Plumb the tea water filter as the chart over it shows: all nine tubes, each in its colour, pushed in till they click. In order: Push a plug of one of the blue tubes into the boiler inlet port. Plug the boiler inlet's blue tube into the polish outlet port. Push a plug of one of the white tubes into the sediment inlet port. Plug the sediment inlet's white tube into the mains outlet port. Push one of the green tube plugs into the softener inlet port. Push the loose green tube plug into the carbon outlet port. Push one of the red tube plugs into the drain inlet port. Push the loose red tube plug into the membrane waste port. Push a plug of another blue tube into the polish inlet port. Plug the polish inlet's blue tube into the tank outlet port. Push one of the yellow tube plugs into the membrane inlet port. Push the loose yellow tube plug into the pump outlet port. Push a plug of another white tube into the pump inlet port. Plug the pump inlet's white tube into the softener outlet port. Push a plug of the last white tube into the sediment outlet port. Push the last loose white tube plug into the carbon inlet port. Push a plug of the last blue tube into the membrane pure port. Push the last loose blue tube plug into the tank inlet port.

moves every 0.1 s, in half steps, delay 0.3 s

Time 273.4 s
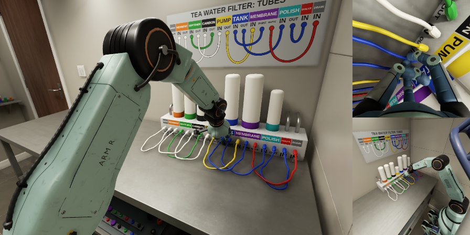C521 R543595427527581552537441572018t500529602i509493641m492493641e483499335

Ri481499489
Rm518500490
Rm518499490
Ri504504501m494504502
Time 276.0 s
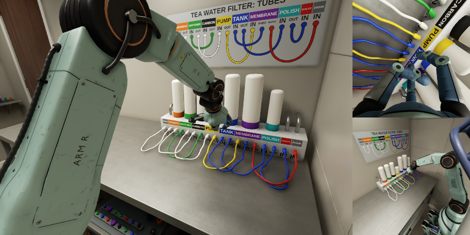C521 R538578418527581552537441572032t500529602i518510646m481510646e474489323

R479452461477500512500t500434539i521512500m479512500
R478452459475500513500t500433523i530517500m471517500
R479452461475500513500t500445507i533519500m467519500
R478454464477500512500t500452502i534520500m466520500
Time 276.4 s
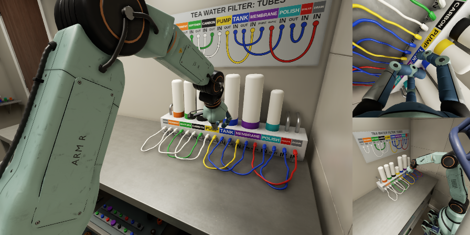C521 R536573415524585546539448576025t500515623i520511646m480511646e473487321

R482462469480500510500t500469500i524515499m475515499
R487470475483500507500
R493482488489500506500t500494498
Rt500496499
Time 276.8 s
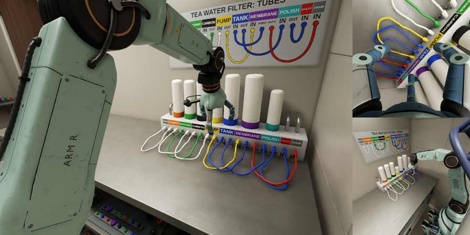C521 R531563406515594530543466584115t500436648i558533648m443533648e471486319

Rt500498500i501500500
hold
hold
hold
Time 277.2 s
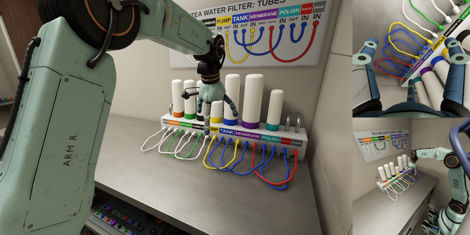C521 R529559402512597523544475586142t500418646i570541646m429541646e471486319

hold
hold
hold
hold
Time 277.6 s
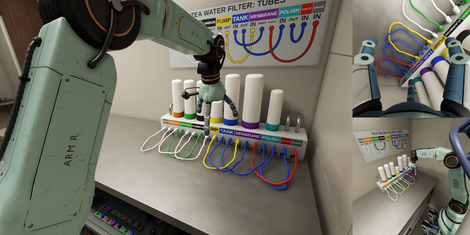C521 R529559402512597523544475586142t500418647i571541646m429541646e471486319

hold
hold
hold
hold
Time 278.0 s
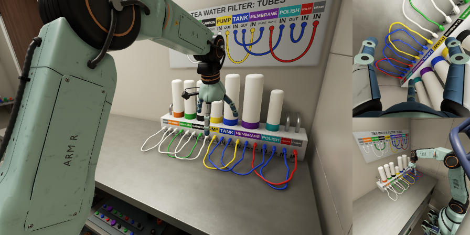C521 R529559402512597523544475586142t500418647i571541646m429541646e471486319

done
